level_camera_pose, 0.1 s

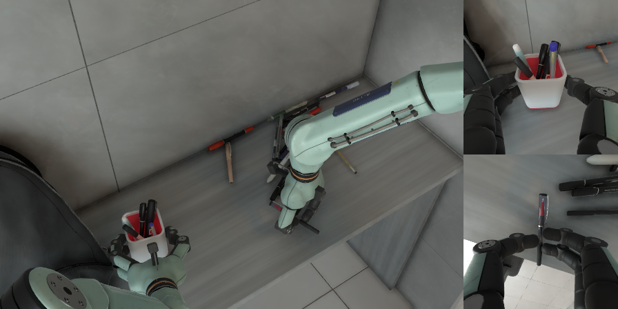R 151 1074 711, 0 100 0, 62 0 79, 4, tips 0 -14 159, 15 12 160, -15 13 160. L -185 1033 631, -29 41 86, 95 0 32, 77, tips 0 51 177, 15 -48 178, -15 -48 178. Camera 1105, 0 76 65, 100 0 0
R538769428500600500562500579004t500500500i500500500m500500500 L454758408471541586595500532077t500500500i500500500m500500500

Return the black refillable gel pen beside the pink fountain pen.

R536768430500600500564500577000t500503499i500498499m500498499 L454758408471541586595500532062t500484498i500511499m500511499
